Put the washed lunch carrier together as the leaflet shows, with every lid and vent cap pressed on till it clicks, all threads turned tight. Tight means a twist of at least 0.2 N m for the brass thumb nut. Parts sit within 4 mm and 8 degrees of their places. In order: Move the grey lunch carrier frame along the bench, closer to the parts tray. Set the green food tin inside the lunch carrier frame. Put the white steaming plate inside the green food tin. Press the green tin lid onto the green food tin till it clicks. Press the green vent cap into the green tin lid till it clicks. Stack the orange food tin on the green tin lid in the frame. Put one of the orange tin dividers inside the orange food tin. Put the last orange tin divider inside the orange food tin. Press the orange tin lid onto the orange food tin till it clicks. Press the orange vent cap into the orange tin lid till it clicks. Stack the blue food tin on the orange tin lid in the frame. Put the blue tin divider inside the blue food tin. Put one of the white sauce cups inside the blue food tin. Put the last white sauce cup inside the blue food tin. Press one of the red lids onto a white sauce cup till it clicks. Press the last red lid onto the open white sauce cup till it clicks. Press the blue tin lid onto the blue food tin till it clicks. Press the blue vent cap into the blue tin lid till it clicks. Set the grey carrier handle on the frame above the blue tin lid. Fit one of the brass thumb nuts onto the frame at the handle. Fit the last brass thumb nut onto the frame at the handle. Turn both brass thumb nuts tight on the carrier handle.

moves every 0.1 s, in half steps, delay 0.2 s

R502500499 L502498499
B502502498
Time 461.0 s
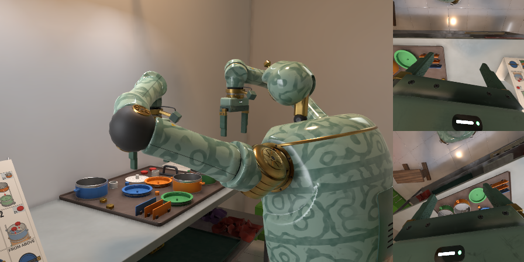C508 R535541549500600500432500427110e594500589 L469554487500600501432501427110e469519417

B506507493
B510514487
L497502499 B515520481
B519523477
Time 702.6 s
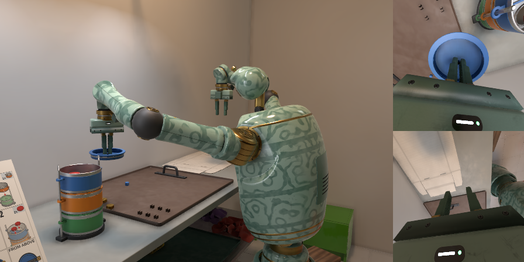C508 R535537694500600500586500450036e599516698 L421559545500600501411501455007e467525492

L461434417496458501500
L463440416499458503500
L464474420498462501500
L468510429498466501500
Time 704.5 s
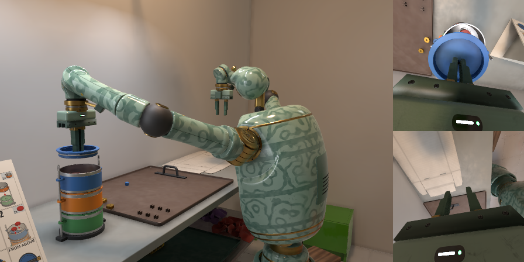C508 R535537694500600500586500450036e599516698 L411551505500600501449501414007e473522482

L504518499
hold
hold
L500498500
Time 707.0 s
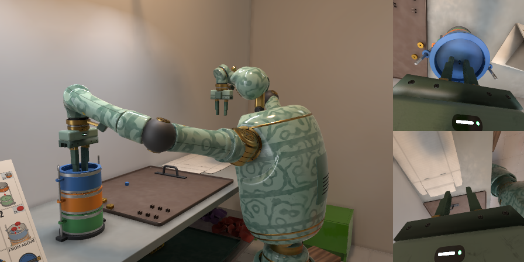C508 R535537695500600500586500450036e599516698 L413564503500600501450501414024e476531474

hold
hold
hold
hold
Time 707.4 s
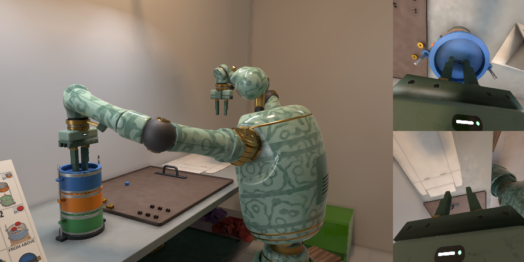C508 R535537695500600500586500450036e599516698 L413564503500600501450501414023e476531474

hold
hold
hold
hold
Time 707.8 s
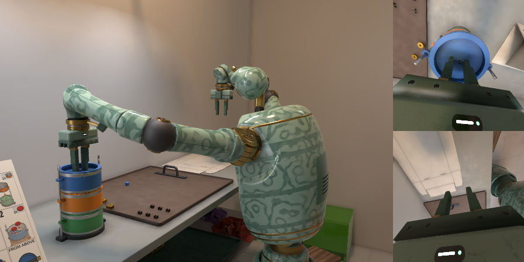C508 R535537694500600500586500450036e599516698 L413564503500600501450501414023e476531474

hold
hold
hold
hold
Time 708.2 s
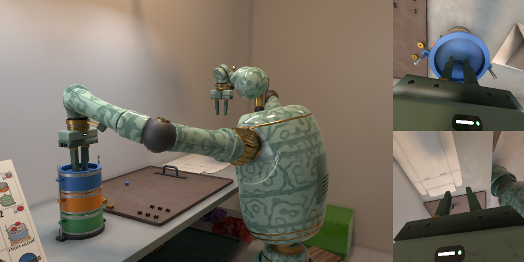C508 R535537694500600500586500450036e599516698 L413564503500600501450501414023e476531474

hold
hold
hold
hold
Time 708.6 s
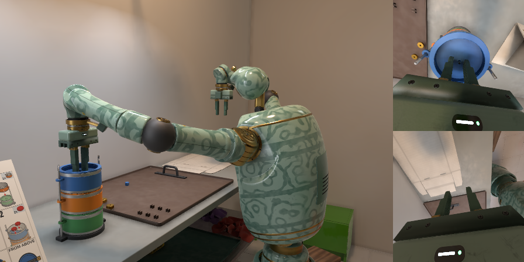C508 R535537694500600500586500450036e599516698 L413564503500600501450501414023e476531474

hold
hold
hold
hold
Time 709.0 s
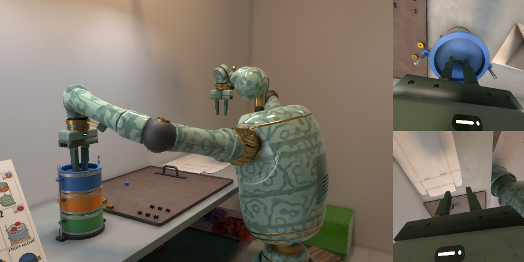C508 R535537694500600500586500450036e599516698 L413564503500600501450501414023e476531474

hold
L501480497
L501454497
L501426504
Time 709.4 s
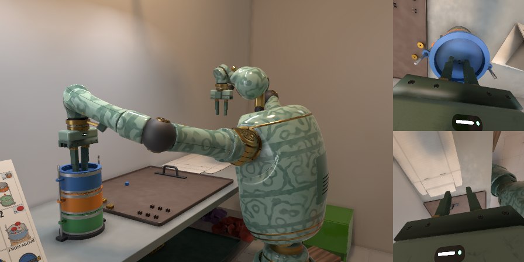C508 R535537694500600500586500450036e599516698 L413564503501600501450501414024e476531474

L504410516500502500512
L506432543500518500500
L508466570498534501500
L508504585498542501500e488488529
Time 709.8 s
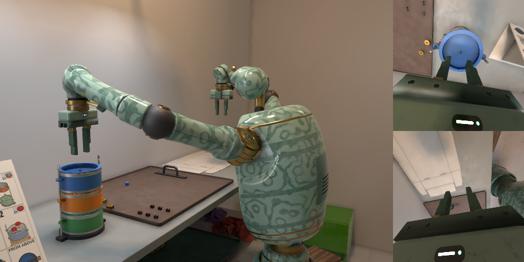C508 R535537694500600500586500450036e599516698 L413548505501600502448502415036e475523479

L510532591500544500500
L511546594502546499500
L511548594502544499500
L511546593500542500500
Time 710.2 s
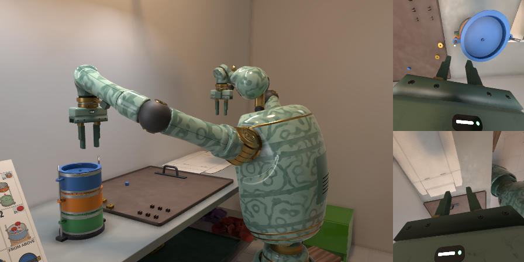C508 R535537694500600500586500450036e599515698 L415550524501600500423501436036e472520485

L511546594500544500500
L511546594503544501500
L511548593503542501500
L511548593502542499500
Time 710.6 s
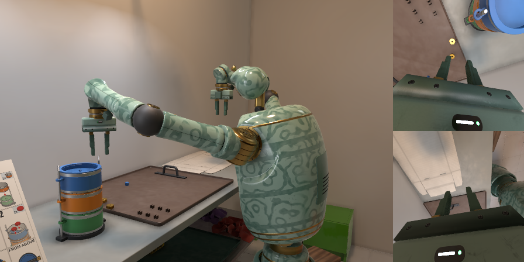C508 R535537694500600500586500450036e599516698 L417560545501600499406501465036e466523494

L511546594502544499500
L511546593501544502500
L511546593501544502500
L511546593503544501500
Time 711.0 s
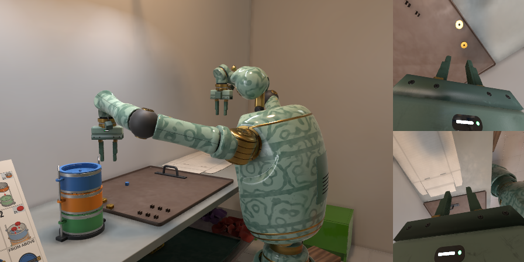C508 R535537694500600500586500450036e599516698 L419571566501600499400501497036e461527506

L511546593502542499500
L511546593500542500500
L509546593501544502500
L509546593503544501500
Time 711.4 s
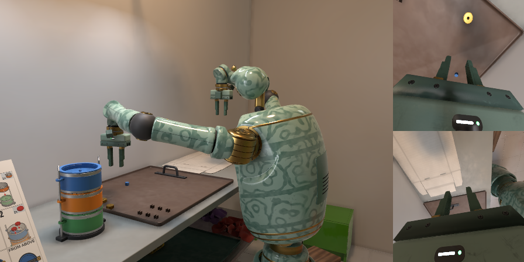C508 R535537694500600500586500450036e599516698 L422581586501600499405501530036e459531522

L511548594503544501500
L510548591501542502500
L507548583501540502500
L506548558501528502500
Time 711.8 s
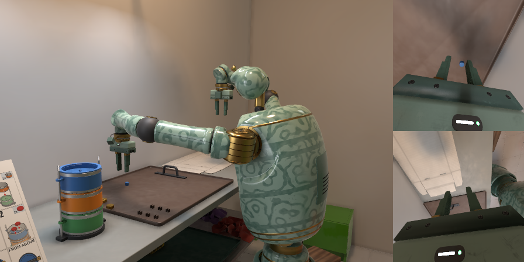C508 R535537694500600500586500450036e599516698 L424592607501600500420501560036e461537542

L503544529501512502500
L499526509
hold
hold
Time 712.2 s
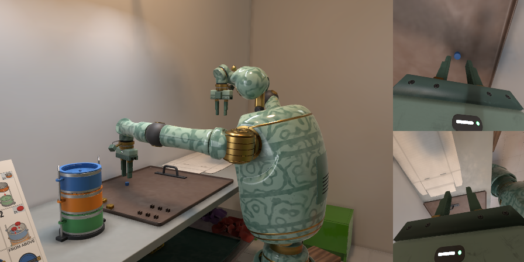C508 R535537695500600500586500450036e599516698 L425602618500600499431501572036e466544558

hold
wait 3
L499498498
hold
hold
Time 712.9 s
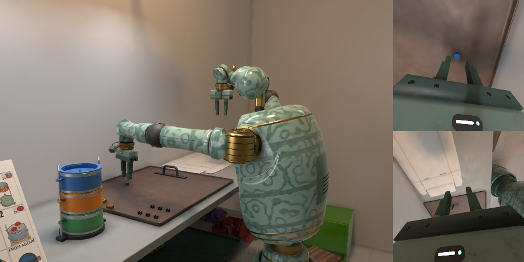C508 R535537694500600500586500450036e599516698 L425602618500600500431500572036e466544558

hold
L502514495502502499500
L505528490
L503532490
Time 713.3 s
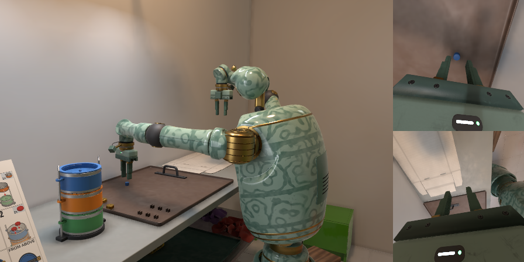C508 R535537695500600500586500450036e599516698 L425602618500600500431500572036e466544558

L501528497
L502516499
hold
hold
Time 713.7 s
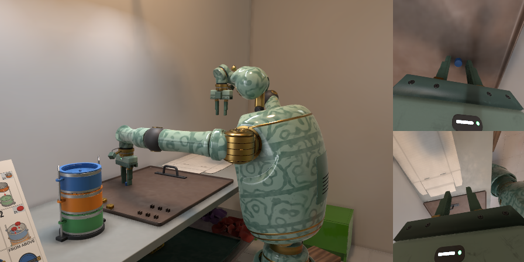C508 R535537695500600500586500450036e599516698 L425609617500600500431500572036e465548556

L499498498500500500464
hold
hold
hold
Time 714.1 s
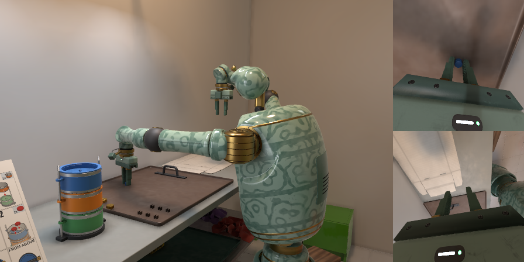C508 R535537694500600500586500450036e599516698 L425609616500600501431500572017e465548556

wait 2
L502474493
L500448483500498500500
L495438450500484500500
L492442419500472500500
